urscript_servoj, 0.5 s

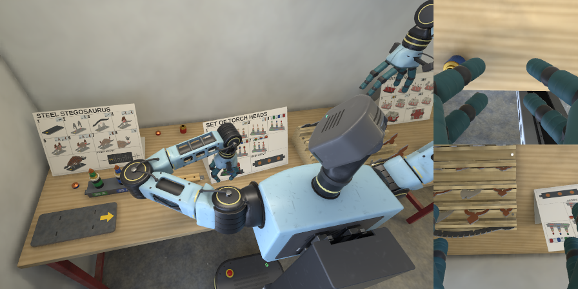R joints 7 139 25 86 143 -116 -72, 328 -342 532, 0 0 -100, 0 100 0, 112, tips 19 -66 131, 19 66 131, -19 66 131, -19 -66 131. L joints 75 61 -72 140 -91 99 -11, 317 177 178, 0 1 -100, 1 -100 -1, 35, tips 19 25 131, 19 -25 131, -19 -25 131, -19 25 131. Torso joints 776. Base. Camera -181 344 922, 66 -17 -74, -20 -98 5
servoj([0.1222, 2.4277, 0.4365, 1.5043, 2.5021, -2.0203, -1.2610]) # right
rq_move(0) # right
set_thumb([0.019, -0.066, 0.131]) # right
set_index([0.019, 0.066, 0.131]) # right
set_middle([-0.019, 0.066, 0.131]) # right
set_ring([-0.019, -0.066, 0.131]) # right
servoj([1.3143, 1.0620, -1.2558, 2.4445, -1.5865, 1.7357, -0.1980]) # left
rq_move(176) # left
set_thumb([0.019, 0.025, 0.131]) # left
set_index([0.019, -0.025, 0.131]) # left
set_middle([-0.019, -0.025, 0.131]) # left
set_ring([-0.019, 0.025, 0.131]) # left
set_torso([0.776])
set_base([0.000, 0.000, 0.0000])

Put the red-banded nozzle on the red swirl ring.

servoj([0.1247, 2.4255, 0.4356, 1.5071, 2.5025, -2.0200, -1.2599]) # right
servoj([1.3270, 0.5010, -1.4162, 2.3254, -1.7026, 1.7452, 0.2367]) # left
rq_move(175) # left
set_index([0.019, -0.026, 0.131]) # left
set_base([0.000, 0.000, 0.0001])
